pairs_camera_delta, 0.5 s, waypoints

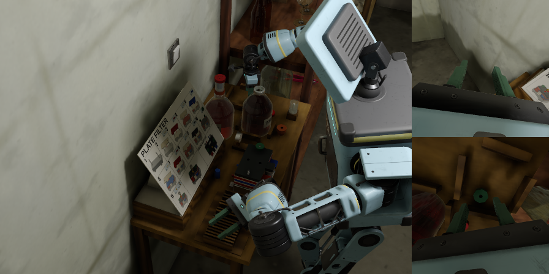R 197 -203 2290, 1 71 71, -12 -70 70, 50. L 37 297 1619, -82 57 -4, -47 -62 63, 50. Base. Camera 1544, 0 -71 -71

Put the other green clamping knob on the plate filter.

R: position x=-1 y=+38 z=+39 rotation rx=+0.4 ry=-0.2 rz=+0.2 | L: position x=+0 y=+0 z=+0
